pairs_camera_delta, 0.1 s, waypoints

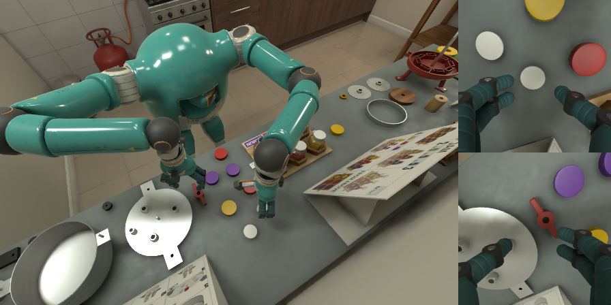R -127 96 627, 5 58 82, 100 -4 -3, 53, tips 0 -35 145, 12 34 147, -12 34 147. L 102 147 621, 6 60 80, -3 -80 60, 47, tips 0 32 145, 12 -32 147, -12 -32 147. Base. Camera 1464, -6 -57 -82

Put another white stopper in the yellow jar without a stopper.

R: position x=+1 y=+0 z=+1 rotation rx=+0.1 ry=+0.2 rz=-0.4 grip=-1 thumb thumb_x=+0 thumb_y=+0 thumb_z=+0 index index_x=+0 index_y=+1 index_z=+0 middle middle_x=+0 middle_y=+1 middle_z=+0 | L: position x=+2 y=+20 z=+29 rotation rx=+0.0 ry=-0.1 rz=-0.8 grip=-7 thumb thumb_x=+0 thumb_y=-3 thumb_z=+0 index index_x=+0 index_y=+3 index_z=+0 middle middle_x=+0 middle_y=+3 middle_z=+0 | base forward=+0 left=+0 turn_left=+0.0
